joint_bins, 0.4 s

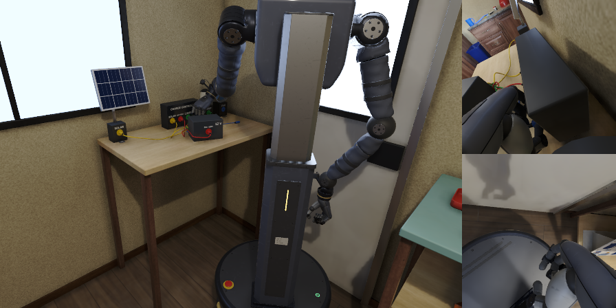R joints -10 21 -61 55 6 -31 131, 101 -151 513, -19 60 -78, 22 -74 -63, 10, tips 17 29 106, 17 65 108, 7 43 74, -10 41 66, -22 39 59. L joints 36 8 13 49 -37 -102 132, 525 461 835, 13 18 -98, 82 -57 0, 0, tips 17 -36 105, 18 -57 108, 6 -45 62, -10 -43 56, -22 -42 50. Torso joints 815. Base. Camera -1041 112 1319, 91 9 -40, 11 -99 3

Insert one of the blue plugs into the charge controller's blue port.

128 128 128 128 128 127 128 28 128 128 128 128 128 128 128 128 128 128 128 128 128 128 128 130 129 128 124 129 130 128 15 127 143 135 125 114 135 128 128 128 128 128 128 128 128 128 128 128 128 128
